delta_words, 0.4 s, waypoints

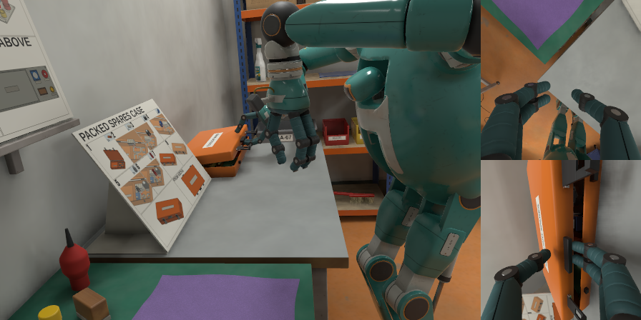R -19 314 1288, -85 52 12, 51 86 -8, 31, tips 0 -24 146, 12 23 147, -12 24 147. L 73 213 658, 0 100 0, -55 1 83, 32, tips 0 25 145, 12 -24 147, -12 -24 147. Base. Camera 400, -3 30 95, 100 9 0

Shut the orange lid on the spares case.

R down 12 close 1t500501500i500499500m500499500 L left 1 near 1 close 1t500500500i500500500m500500500 B500500500
